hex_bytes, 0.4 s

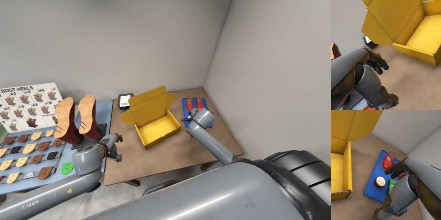R 165 588 378, -1 100 1, 14 -1 99, 96, tips 17 -12 122, 29 104 124, 6 106 125, -18 105 122. L -249 576 205, -1 100 0, 9 0 -100, 62, tips 17 -8 123, 27 -86 124, 6 -86 125, -16 -87 121. Base. Head -17 52. Camera 714, 0 78 62, 100 0 0

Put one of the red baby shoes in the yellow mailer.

696C5B8776B1935E113498018658047FB7A87FF80078880080B78A8018008008008008008005B0800800800800800800800800800800800800800800800800800
